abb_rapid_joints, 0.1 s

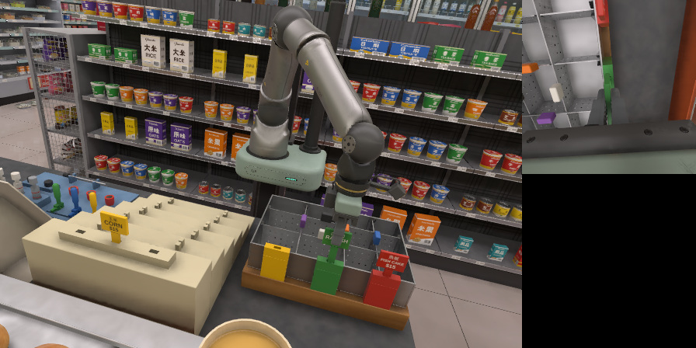R joints -11 39 25 90 -19 55 132, 540 273 141, 0 0 -100, 100 1 0, 6. Torso joints 569. Base. Camera 1139 206 548, -88 -18 -43, -25 96 11
MoveAbsJ [-11.4,39.4,25.2,89.8,-19.4,55.1,132.3], vmax, fine, tool0;
g_MoveTo 6.0;
Set_torso [568.6];
Set_base [0.0,0.0,0.0];

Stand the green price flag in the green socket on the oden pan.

MoveAbsJ [-11.6,39.9,24.9,90.0,-19.6,54.4,132.5], vmax, fine, tool0;
g_MoveTo 0.0;
Set_base [0.0,-0.1,0.0];
